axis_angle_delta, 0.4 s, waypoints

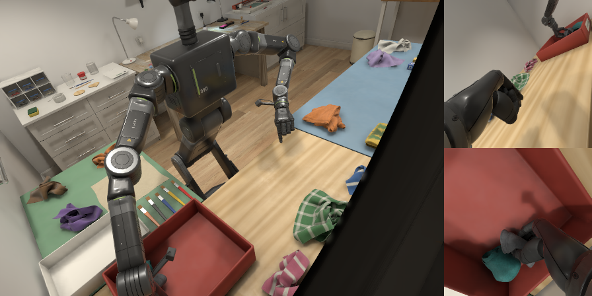R 373 -601 841, -77 -5 -63, 63 4 -78, 10, tips 15 36 124, 21 60 125, 4 61 125, -13 56 122, -28 58 109. L 313 123 903, 37 -41 -83, -56 62 -56, 0, tips 21 -44 80, 17 -48 125, 6 -44 74, -10 -40 66, -22 -38 60. Base. Camera 843 -561 1619, -63 44 -64, 68 72 -17

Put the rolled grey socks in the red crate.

right position: 0.4 0.0 0.0; rotation: 0.06 -1.00 0.01 9.5; gripper: 2.1; thumb: 0.0 -0.7 0.0; index: 0.0 0.5 0.0; middle: 0.0 0.4 0.0; ring: 0.0 0.9 0.0; little: 0.0 0.8 0.0
left position: 0.0 0.0 0.0; thumb: 0.0 0.0 0.0; index: -0.1 -0.1 0.0; middle: 0.0 0.0 0.0; ring: 0.0 0.0 0.0; little: 0.0 0.0 0.0
base: 0.0 0.0 0.0
